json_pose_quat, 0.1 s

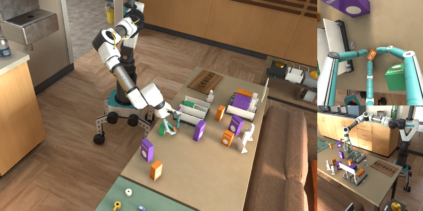R 389 -742 818, 46 20 -87, -79 -35 -50, 27, tips 0 -13 199, 20 12 199, -20 11 199. Base. Camera 309 -1765 1781, -1 78 -63, 99 8 8
{"arm": {"position": [0.389, -0.742, 0.818], "rotation": [0.218, -0.809, 0.527, -0.140], "gripper": 0.027, "thumb": [0.000, -0.013, 0.199], "index": [0.020, 0.012, 0.199], "middle": [-0.020, 0.011, 0.199]}, "base": [0.000, 0.000, 0.000]}

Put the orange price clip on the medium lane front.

{"arm": {"gripper": 0.023, "thumb": [0.000, -0.006, 0.199], "index": [0.021, 0.012, 0.199]}}
